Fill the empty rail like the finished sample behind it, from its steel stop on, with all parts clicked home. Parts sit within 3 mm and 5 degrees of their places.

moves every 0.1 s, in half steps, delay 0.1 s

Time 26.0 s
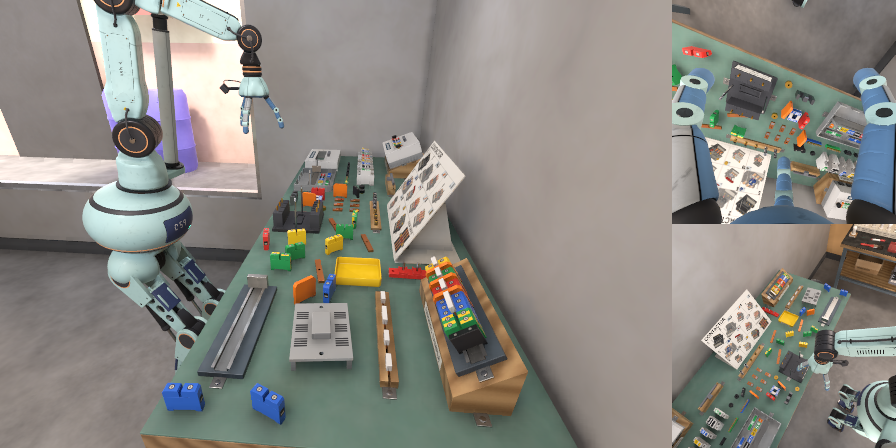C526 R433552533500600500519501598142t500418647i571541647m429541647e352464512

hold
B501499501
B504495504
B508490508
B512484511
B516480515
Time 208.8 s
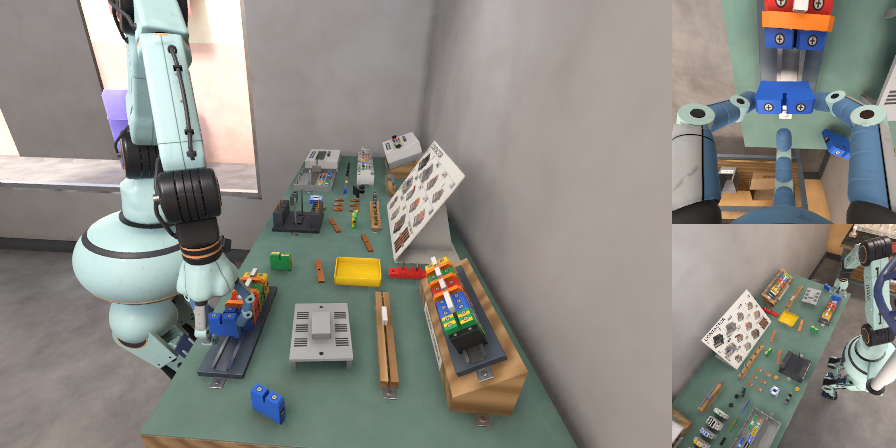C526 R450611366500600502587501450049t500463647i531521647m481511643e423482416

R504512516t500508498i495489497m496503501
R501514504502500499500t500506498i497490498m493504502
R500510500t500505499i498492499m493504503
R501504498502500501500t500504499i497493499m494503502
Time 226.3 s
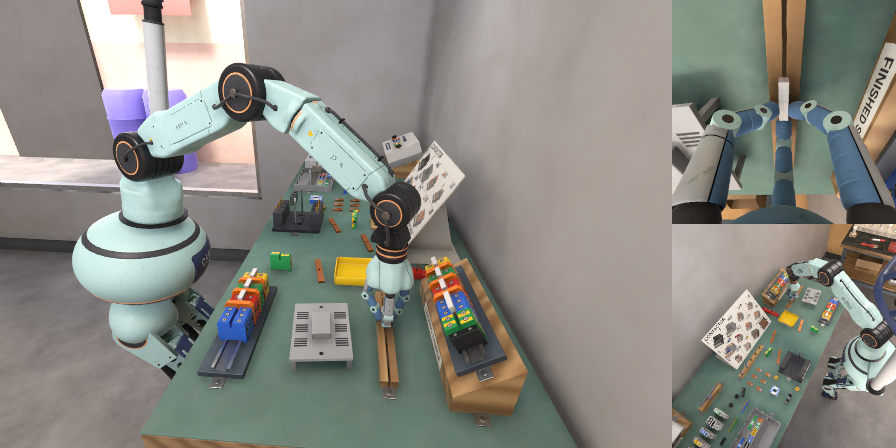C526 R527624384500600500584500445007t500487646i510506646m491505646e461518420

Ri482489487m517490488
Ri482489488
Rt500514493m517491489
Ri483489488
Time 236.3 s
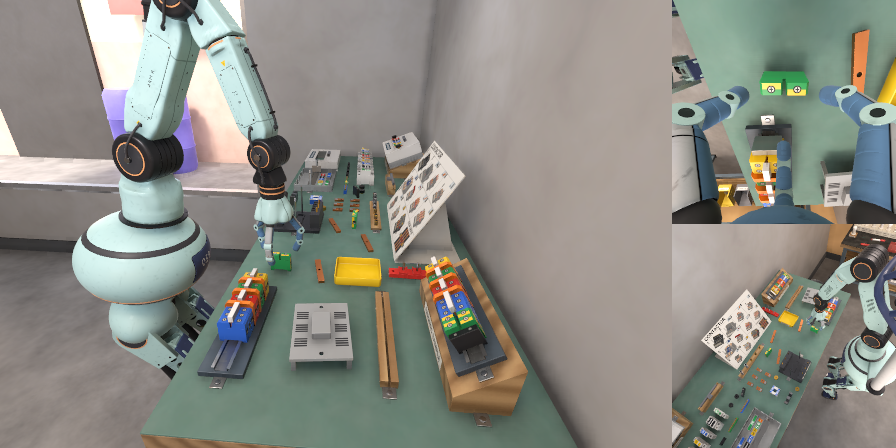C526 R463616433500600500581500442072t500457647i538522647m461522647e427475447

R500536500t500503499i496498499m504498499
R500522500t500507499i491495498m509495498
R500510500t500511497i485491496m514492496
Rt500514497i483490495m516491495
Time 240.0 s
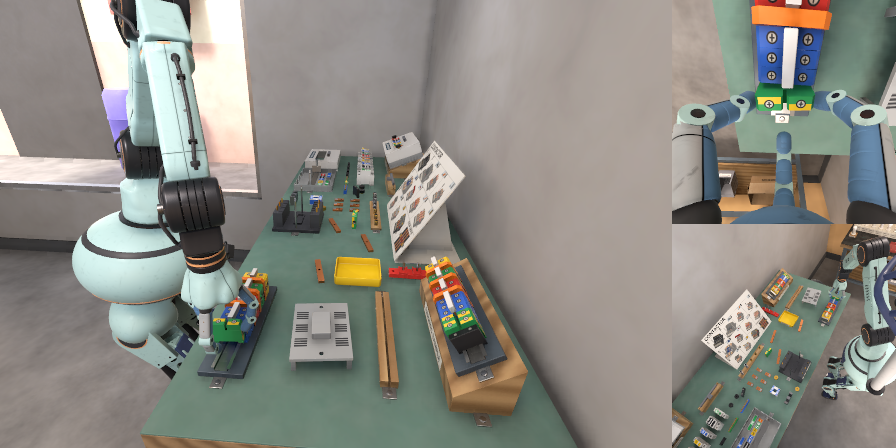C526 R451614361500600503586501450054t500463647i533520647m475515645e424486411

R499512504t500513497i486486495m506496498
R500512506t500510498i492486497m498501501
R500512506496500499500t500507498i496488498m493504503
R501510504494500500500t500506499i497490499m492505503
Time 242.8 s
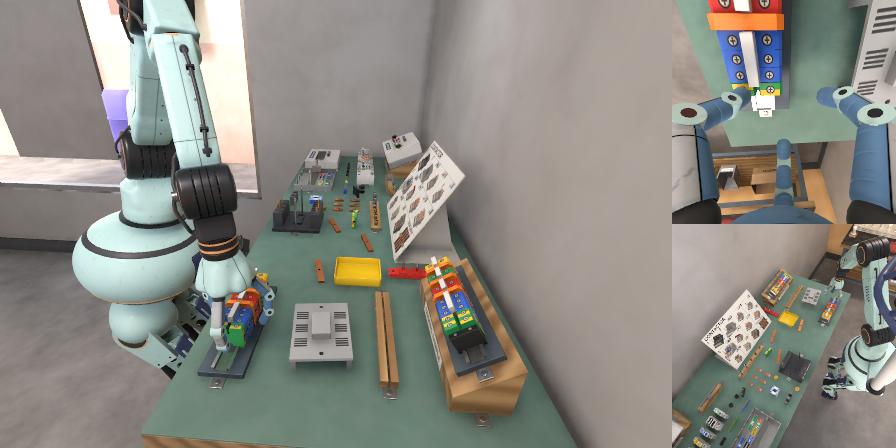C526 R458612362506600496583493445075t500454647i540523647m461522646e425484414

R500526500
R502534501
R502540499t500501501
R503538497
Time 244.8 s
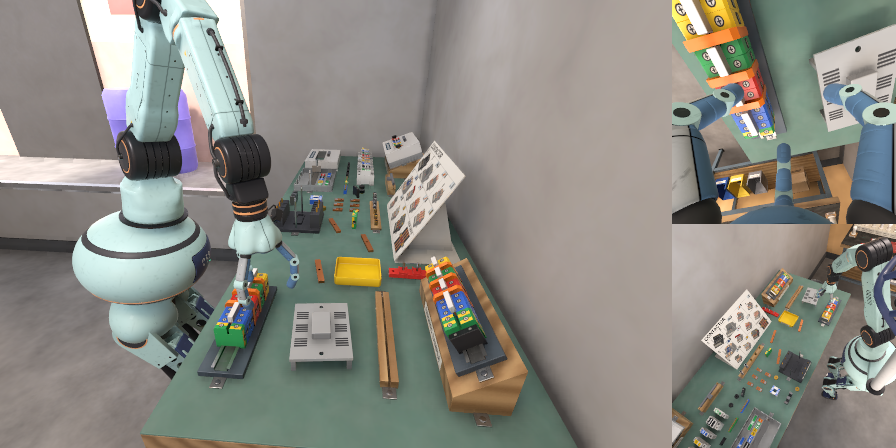C526 R468604387506600496565494424090t500447647i546526647m454526646e423475433

R535500603504532501500
R538500602504534499500
R538500602504534499500
R537502604504534499500
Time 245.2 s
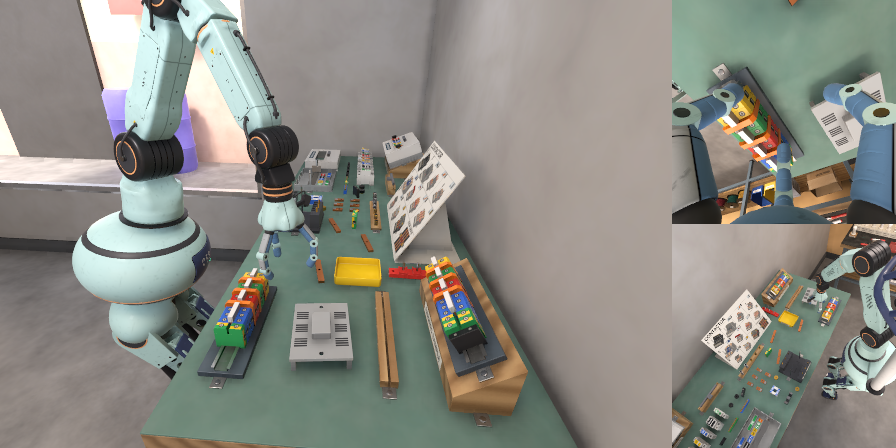C526 R476604410504600497544495410090t500447647i546526647m454526646e425474442

R536500602504532501500
R536500602504532501500
R536500602504532499500
R538500602504534499500
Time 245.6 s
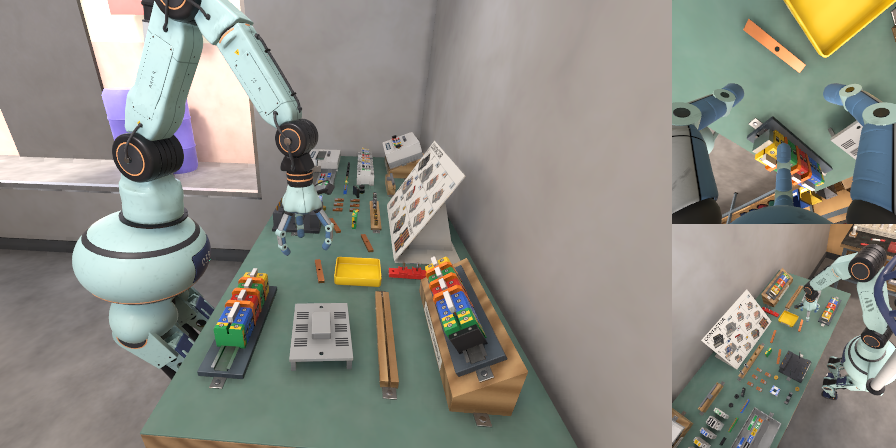C526 R484604432503600497521496402090t500447647i546526647m454526646e427475450

R537500604504534501500
R537500604504534501500
R536500602504534501500
R538500602502534499500
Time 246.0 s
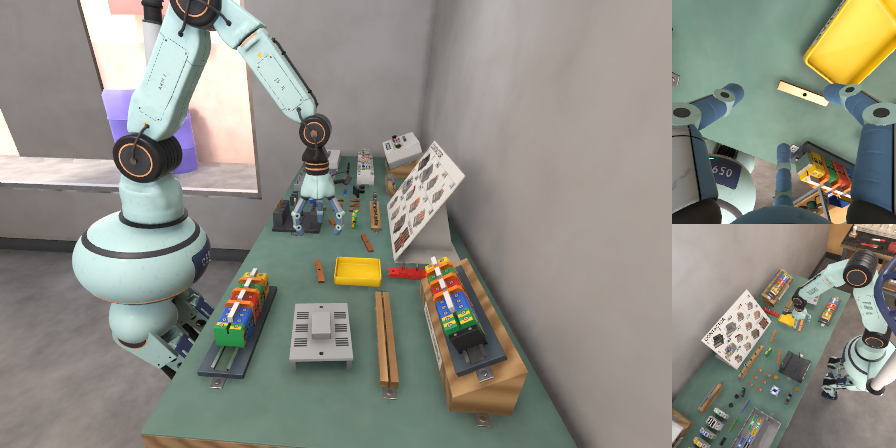C526 R492604455502600498496498400090t500447647i546526647m454526646e431477457

R536502602502532501500
R537500604504532501500
R538500602504532501500
R537500604502534501500
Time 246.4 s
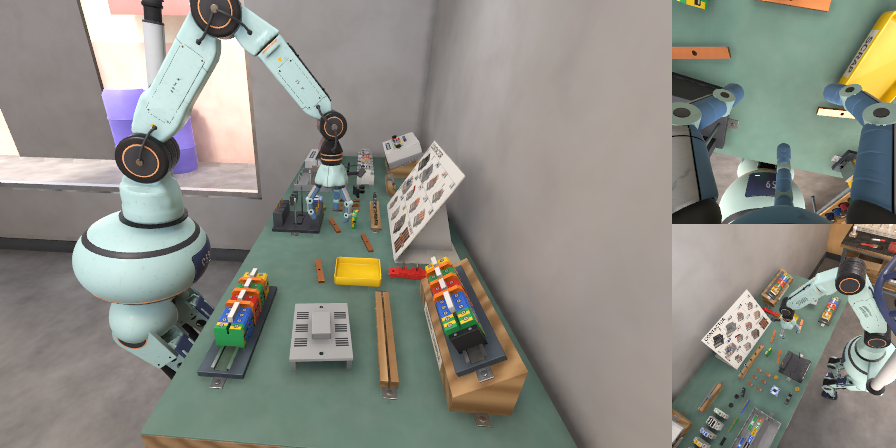C526 R500604477501600498472499404090t500447647i546526647m454526646e437482466

R537502604502534501500
R536504602504534499500
R534516595504530499500
R531528581502526501500
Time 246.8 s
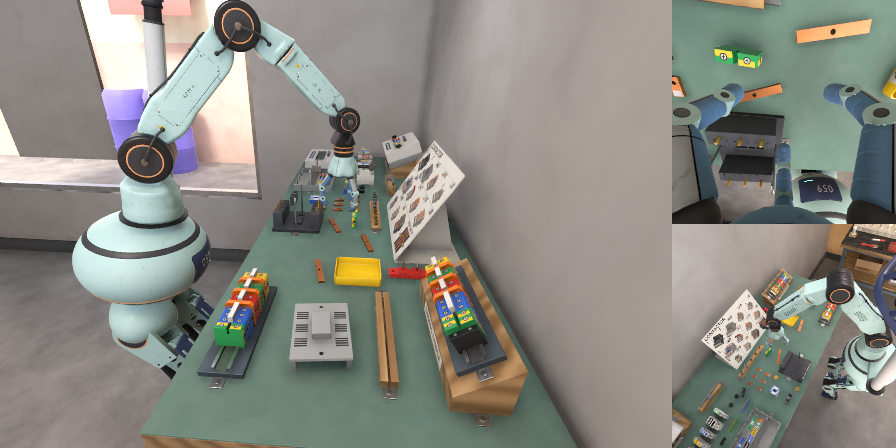C526 R508604499500600499449500414090t500447647i546526647m454526646e444489475

R522530556502518501500
R511522528502510501500
R502510509
R499502502
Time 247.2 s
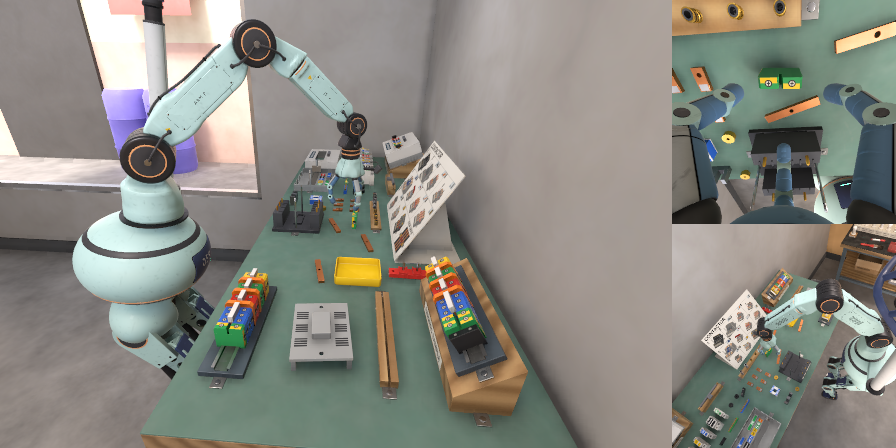C526 R511610510499600500439499421090t500447647i546526647m454526646e448495480

hold
hold
R501518502499498498500t500505500i495497500m506497500
R501536502t500511500i490494500m511494500
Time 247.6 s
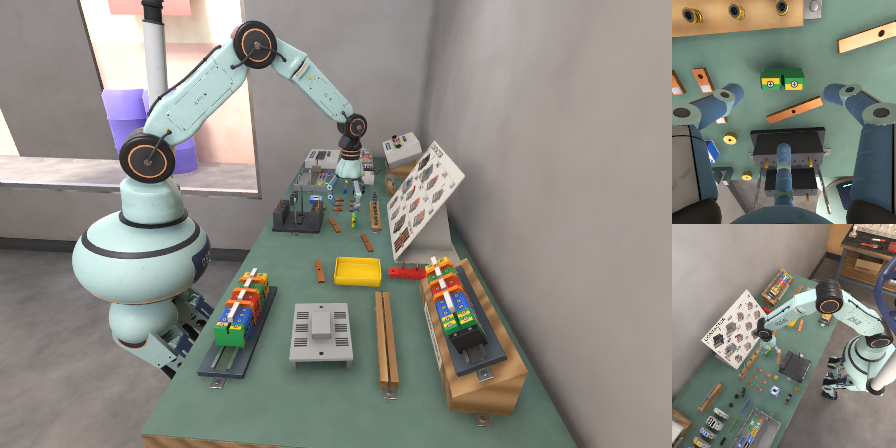C526 R512611510500600500440500420089t500447647i545526647m455526646e448495480

R501548502t500512500i490494500
R502548501t500512500i490494500m510494500
R500538500t500502500i497499500m502499500
R500522500t500506499i491495498m508495499
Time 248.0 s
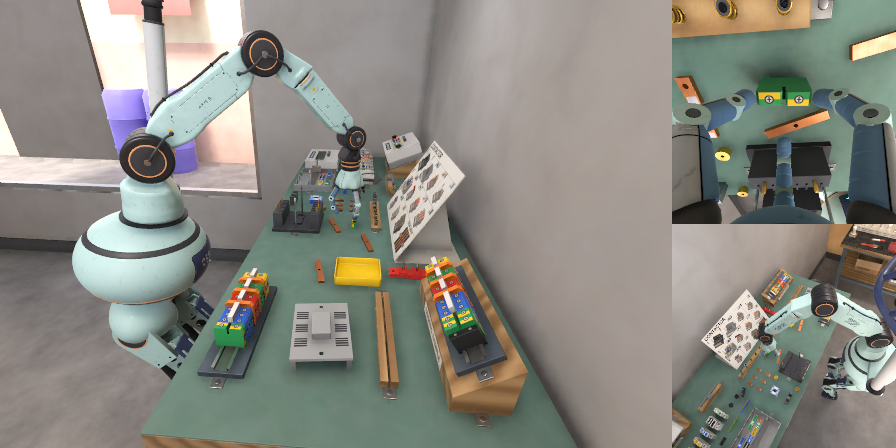C526 R512621510500600500440500420064t500460647i535520647m466520646e452500482

R500512500t500502500i498498500m502499500
Rt500508498i491495498m508495498
Rt500512497i486491496m512493496
Rt500514496i483489494m514492495
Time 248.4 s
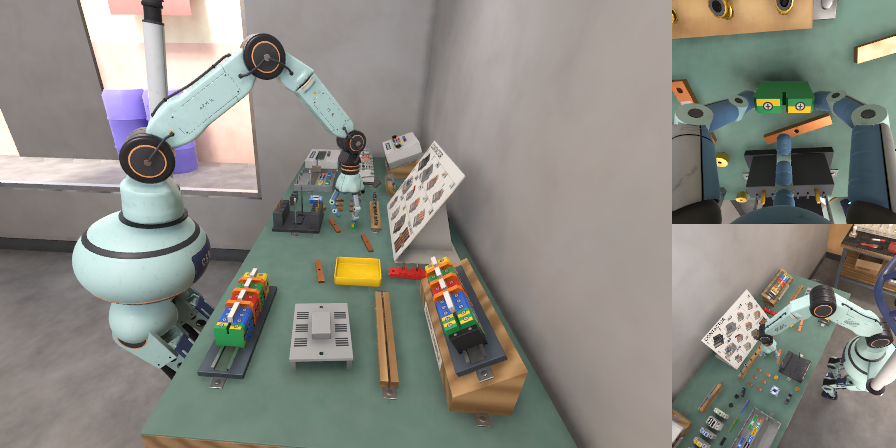C526 R512622510501600500440500420055t500462646i531521646m473515645e452501482

Ri485488495
R500498500t500515497i486484495m507496498
R500492500i489483496
R499480498500498500500t500512497i492484496m499501501
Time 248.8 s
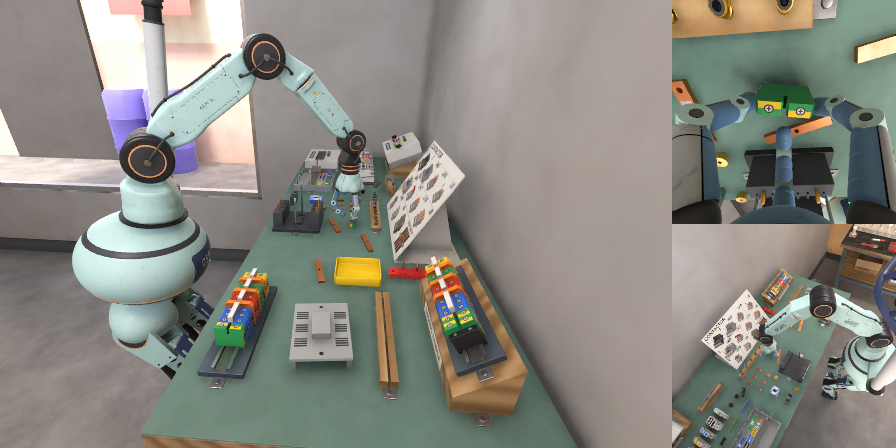C526 R512621510501600500440500420045t500464646i528523646m484509641e452500482

R493456488500494500500t500509498i496485498m494503503
R487432471500490500500t500507498i498487498m492505503
R478416444500484500500t500505499i499489499m492505503
R467414420500476500500t500505499i498492499m493504502
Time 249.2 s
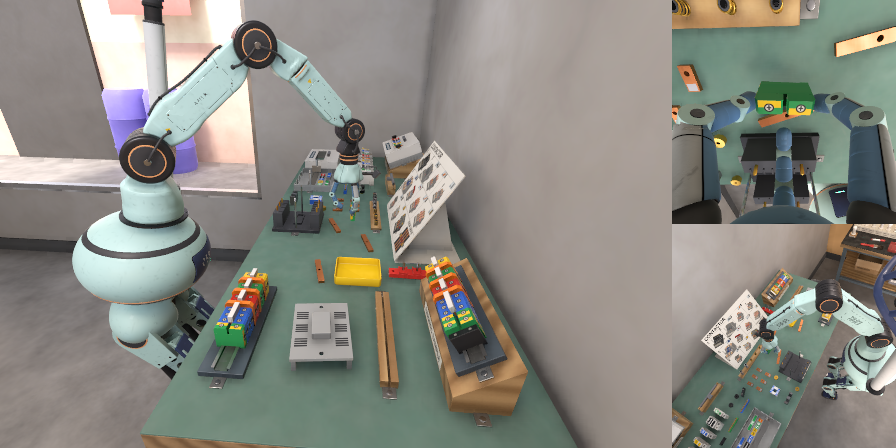C526 R509608504501600500446500416052t500463647i532520647m477513644e446491477

R461422404500470500500i497493499
R460436399499468502500t500508498i492491497m501499500
R460460397499468502500t500512497i486487495m507496497
R460484399499468502500t500515496i483485493m511494496
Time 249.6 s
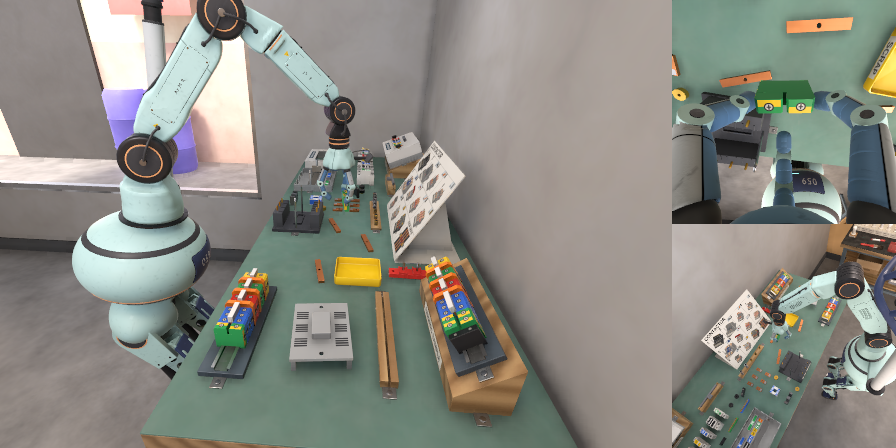C526 R500595483501600501467501406053t500463647i532520647m476514645e433478465

R460496397500466500500
R458500397500466500500t500513497i488486495m503498499
R460500397498468499500t500509498i493487497m496502502
R460500397498468501500t500507498i496488498m493504503
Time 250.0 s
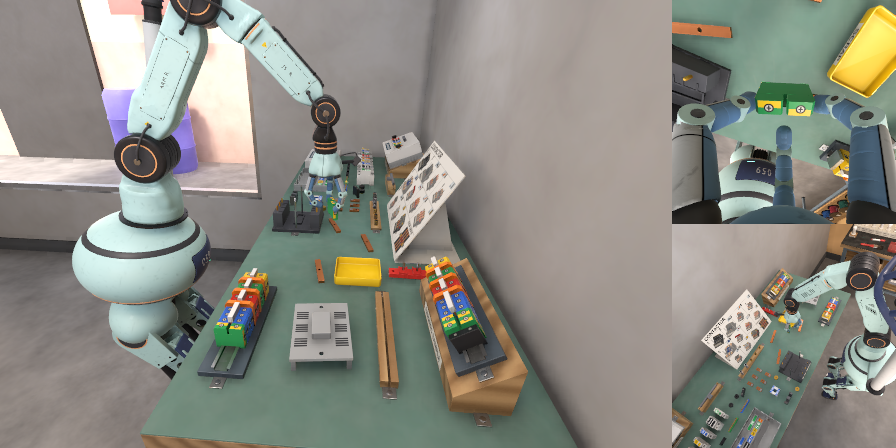C526 R492594460501600502491502400047t500463647i530521646m482510642e425474457

R460500399499468502500t500506499i498490499m492505503
R460500399500468500500t500505499i498492499m493504502
R460500399498468499500t500504499i498494499m494503501
R462500400498468499500t500507498i494492498m499500500
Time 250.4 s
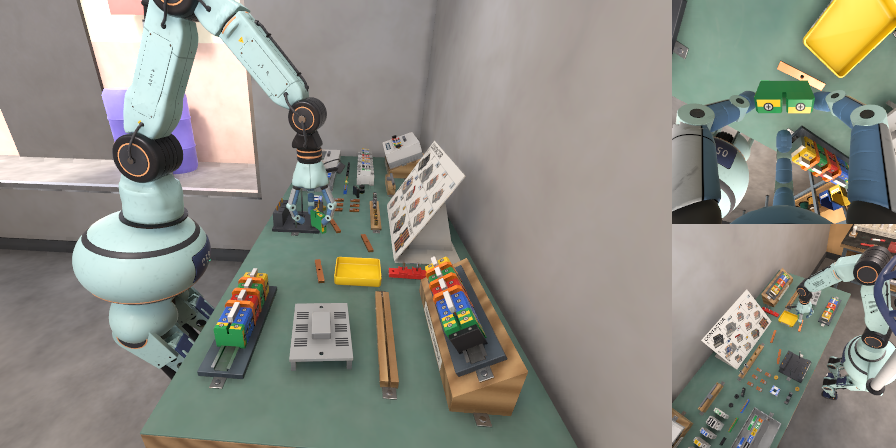C526 R483594438501600502515502401055t500462647i533520647m474515645e420471451

R460500399498468499500t500511497i488489496m506497498
R460500399498466499500t500515496i483486494m512494496
R460500397498466499500i482485493m511494496
R462500398498468501500t500515496i484484494
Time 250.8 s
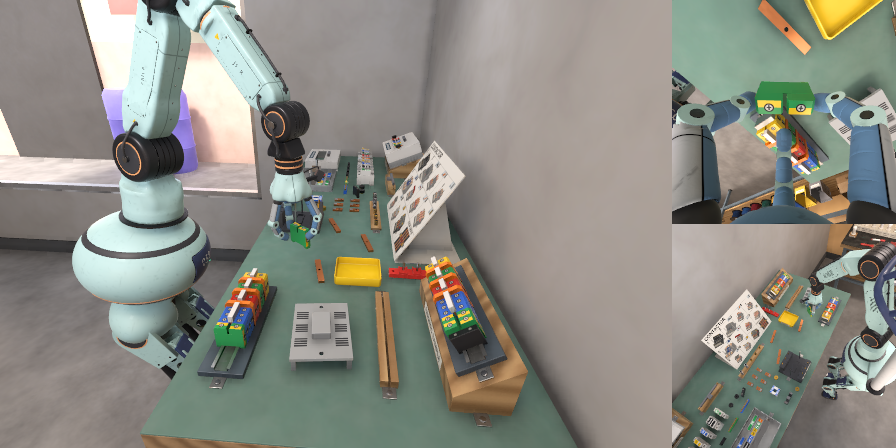C526 R475594419501600503536502407048t500463646i530521646m481512643e418471447

R460500397498468501500t500511497i491485496m498501501
R460502399500468500500t500509498i495486498m493504503
R460500397500466500500t500507499i498488499m491505504
R463500396498466499500t500506499i498490499m492504503
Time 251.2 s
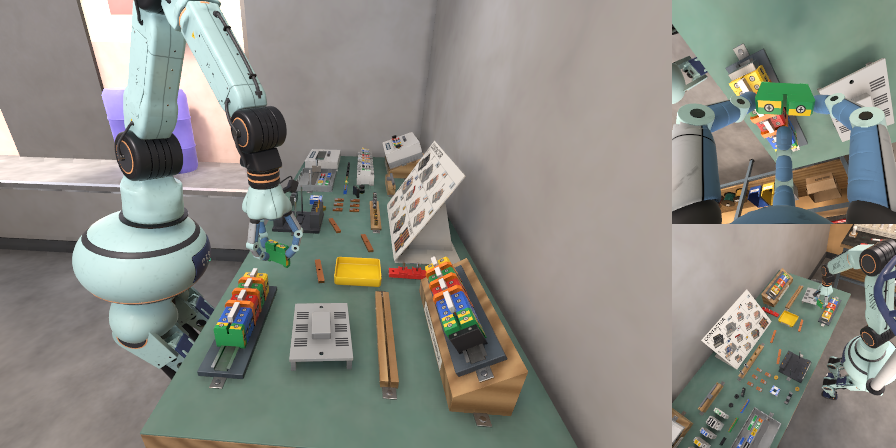C526 R465594395501600504560502420050t500463647i531521647m479512644e418472437

R460500397498466499500t500505499i498493498m494503501
R460500399498468499500t500505499i497494498m496503501
R460500397498468499500i497495499m497502501
R462504400498468501500t500507499i492492498m502499500
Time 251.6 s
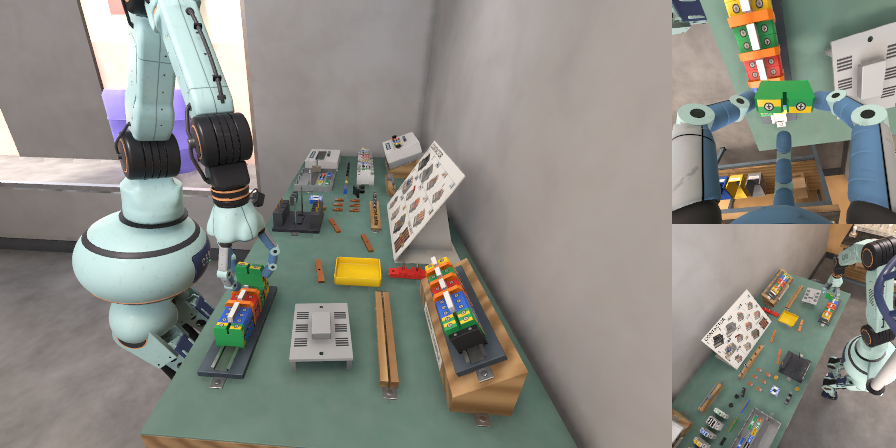C526 R456594372501600504577502437056t500462647i533520647m473516646e418475426

R468516416498474501500t500511497i486488495m508495497
R475532435500480500500t500515496i481485493m513492495
R488550463500488500500t500513497i485487495m508495497
R496564484t500510498i491488497m501500500
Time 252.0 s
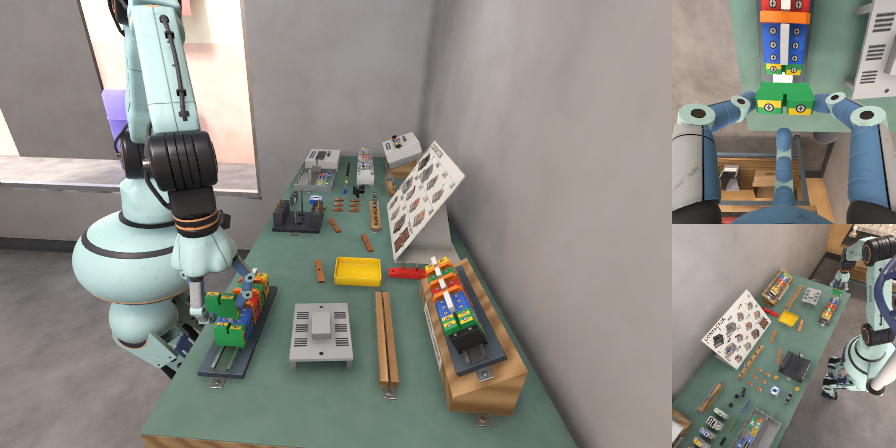C526 R451601358500600504586502449046t500463647i529522646m483510642e420481415

R499566496498498499500t500508498i496488498m494504502
R500560500t500506499i498489499m492505503
R500540500t500505499i499491499m492504502
R500522500i498493499m494503502
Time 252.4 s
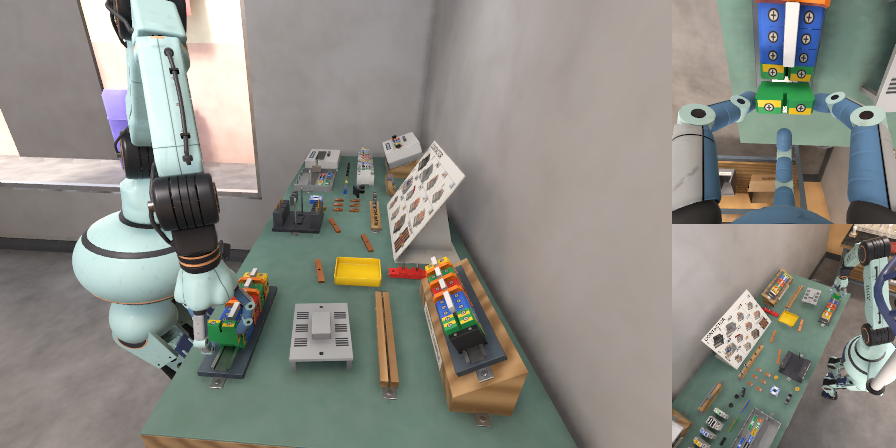C526 R450613358500600504587502450053t500463647i532521647m476514645e424486409

Rt500504499m496502501
hold
Rt500507498i492491497m502499499
Rt500510497i488489496m506496498
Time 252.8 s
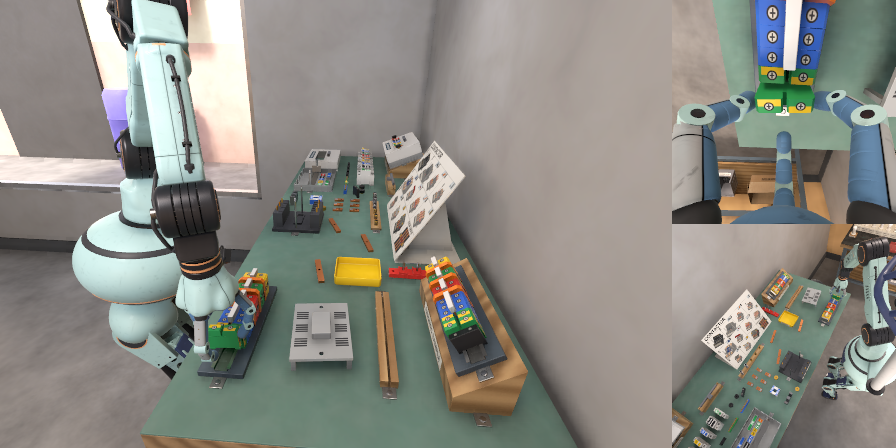C526 R450614358501600504587501450056t500462647i533520647m473516646e424487409

R500502500t500514496i483487494m511494496
R501508502498508501500t500515496i483486494m510494496
R501512504498512501500t500513497i487486495m505497498
R500514506498508501500t500510498i493486497m498501501
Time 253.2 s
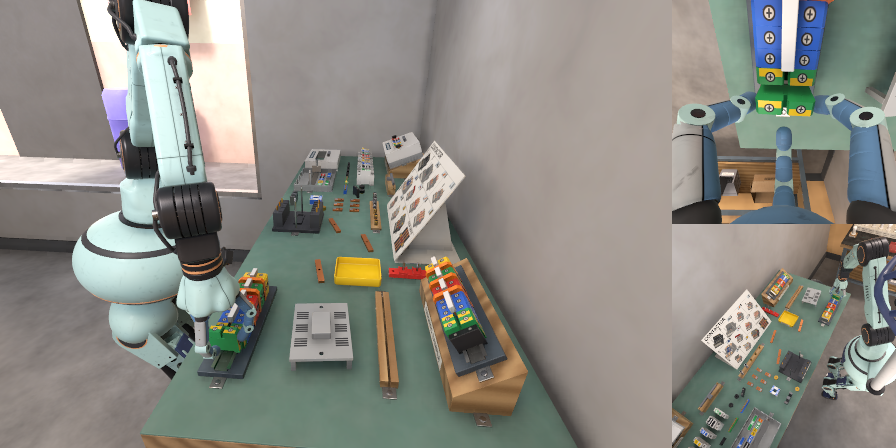C526 R451616358500600502584501446046t500464647i529522646m483510642e425487409

R500512506t500507498i497487498m493504503
R500512508496502501500t500506499i498489499m492505503
R500510506494502500500t500505499i498491499m493504503
R501506502t500505499i497493499m495503502
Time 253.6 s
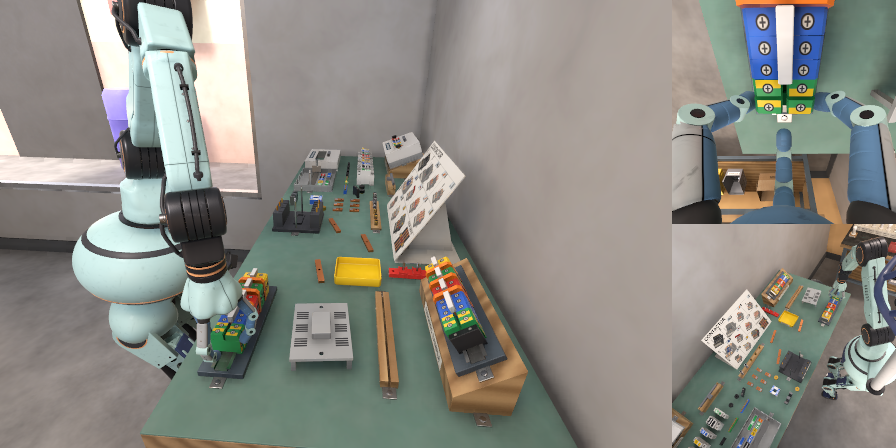C526 R451618359500600499583500445053t500462647i532520647m476514645e426487409

R500504500498500499500t500505499i497494499
Rt500507498i494492498m501500499
Rt500509498i490490497m504498498
Rt500508499i492492498
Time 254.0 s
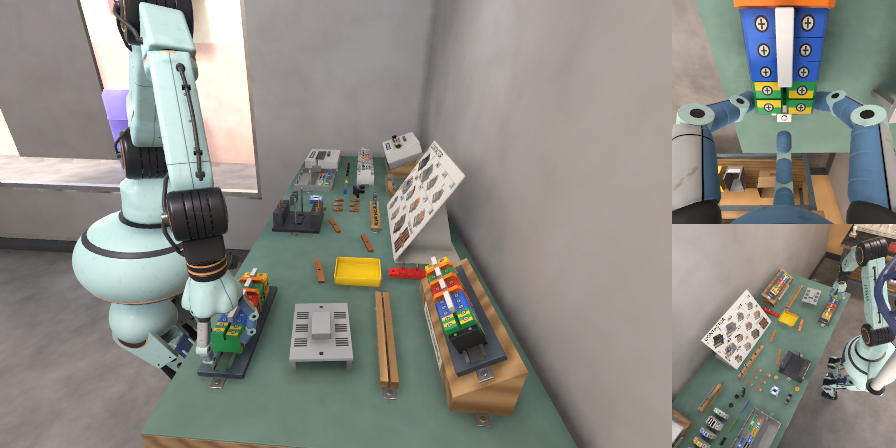C526 R451618359500600498583499445054t500463647i532520647m475515645e426487409

Rt500502500i497497500m500500501
Rt500498500i502500500m496502501
Rt500496500i504501500m494503502
Rt500495500i505502500m493504501
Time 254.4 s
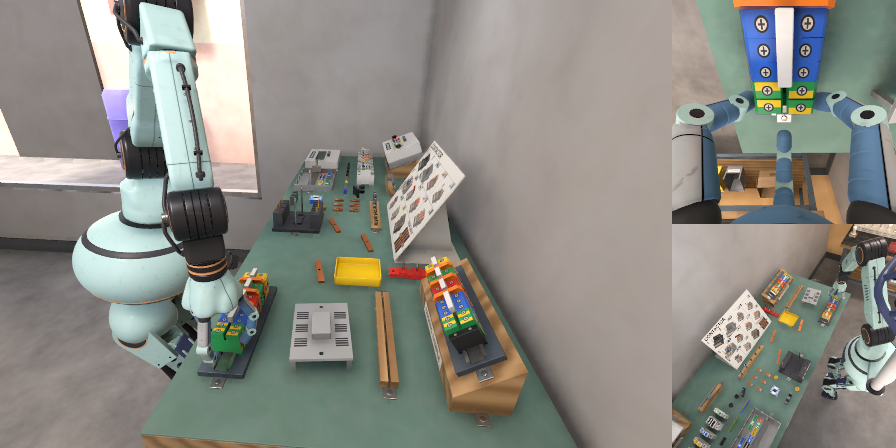C526 R451618359500600498583499445058t500460647i533521647m474515646e426487409

Rt500491500i509504500m488507501
Rt500495500i505502500
Ri503500500m492505500
hold
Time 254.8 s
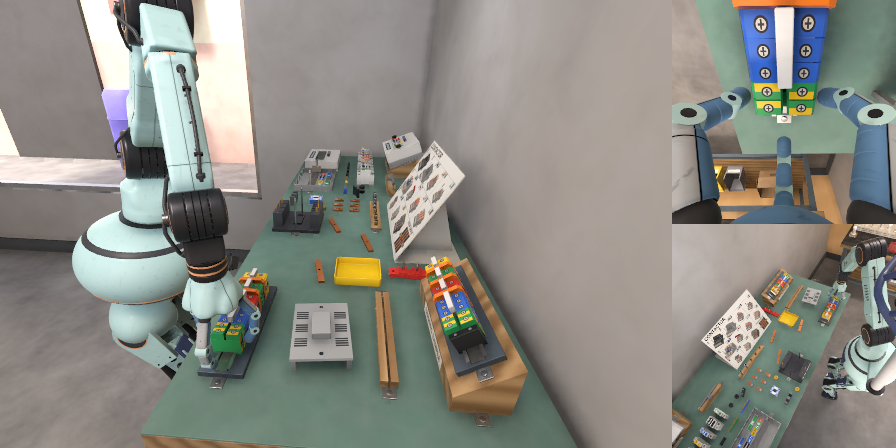C526 R451619359500600498583499445075t500454647i540524647m463522646e426487409

R500498500t500501500m498501500
R500492500
R500476500
R501462498499500498500
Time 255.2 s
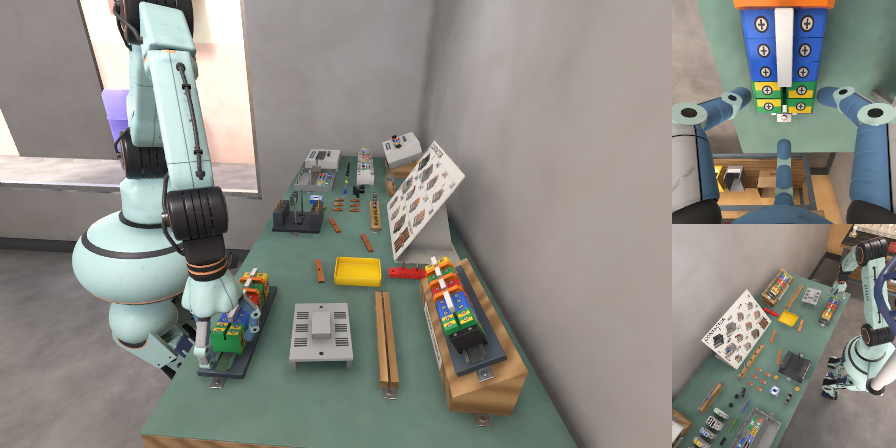C526 R451616359500600499583499445075t500454647i540523647m461523646e425486410

R511464497495498495500
R524474496496498493500
R540486497496500493500
R549498497497500495500
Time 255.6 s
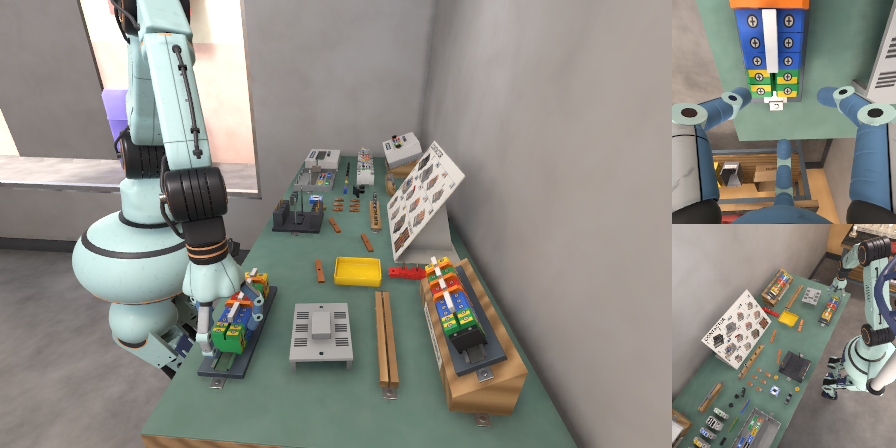C526 R456610359505600495583494445075t500454647i540523647m461523646e424483414

R534510499
R515518500
R504522499
R501526498498500499500
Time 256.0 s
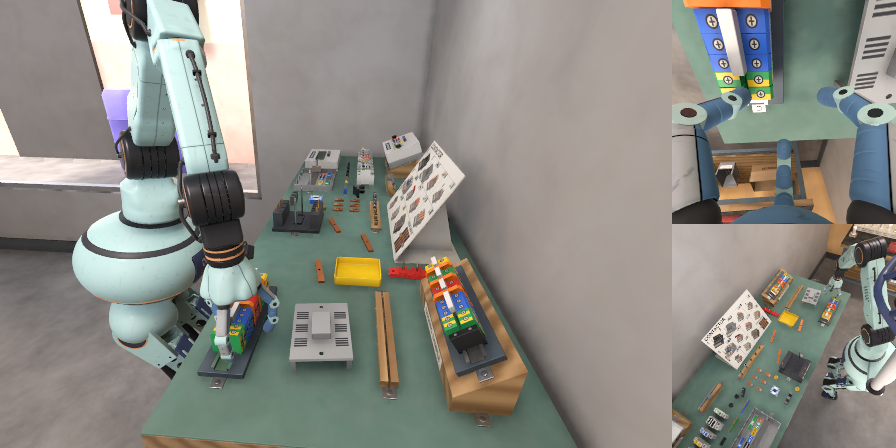C526 R460612358505600495584493445075t500454646i540523647m461523646e427486413

R501534498
R502540499
R503540497t500499502
hold
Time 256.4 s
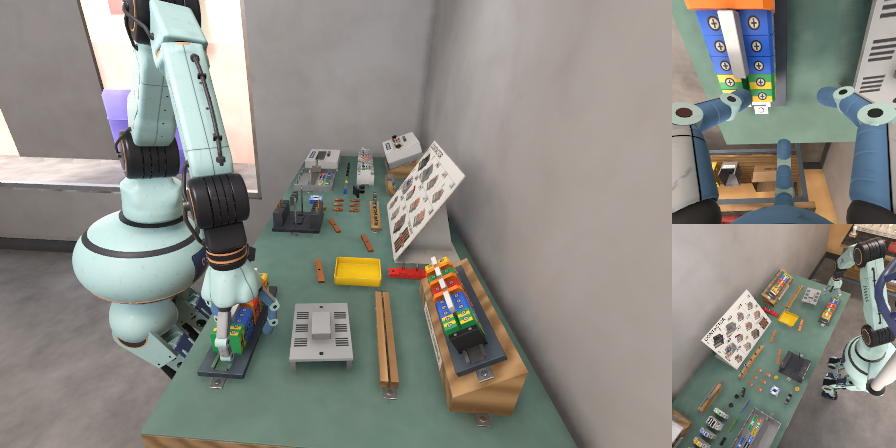C526 R460613359501600496583497445074t500457644i540523647m461523646e428487412

Rt500497504
hold
R505532497t500491504i504502500m495503500
R503512497t500490504
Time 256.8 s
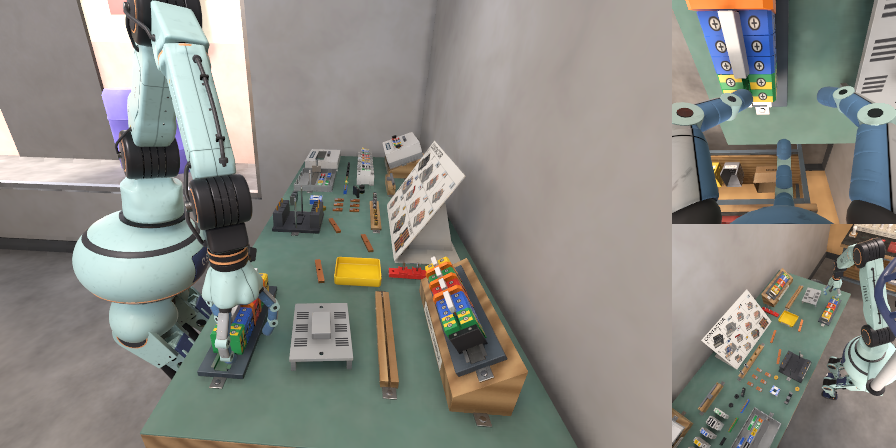C526 R460613359500600497583498445075t500456645i540523647m460523646e428487412

R503492497t500488504
R500482500t500489503
R499474504t500494500
R504466516497502495500t500502498
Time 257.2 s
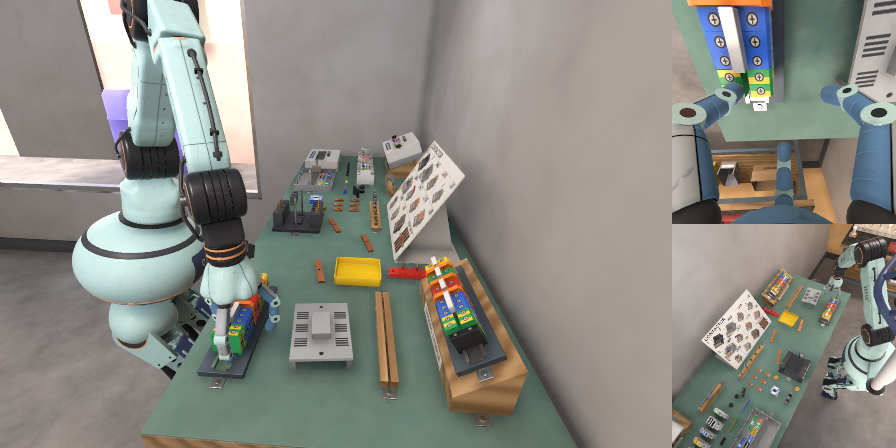C526 R460610358504600495583493445088t500445649i544525647m456525646e426484414

R508464529499504496500t500505498
R515478558501508498500
R520492583502512499500
R524500598502516499500
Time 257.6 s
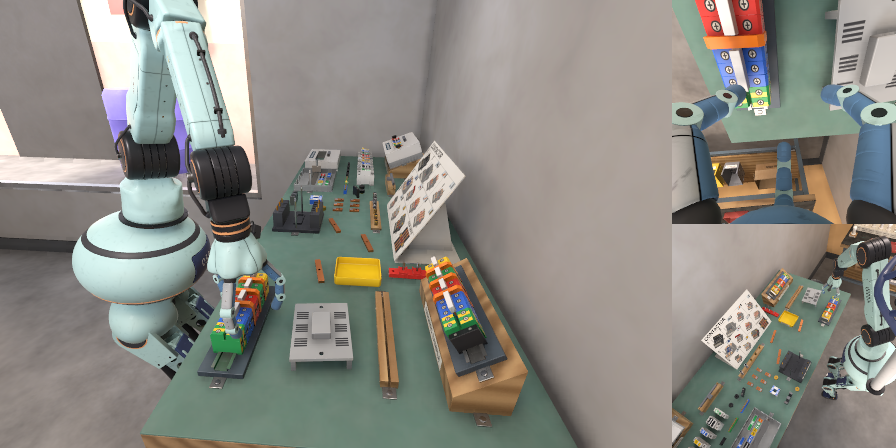C526 R463605370506600495580492440085t500449647i544525647m456525646e424479423

R525502603503516497500
R526500607505516497500
R526500607505516497500
R526500607505516497500
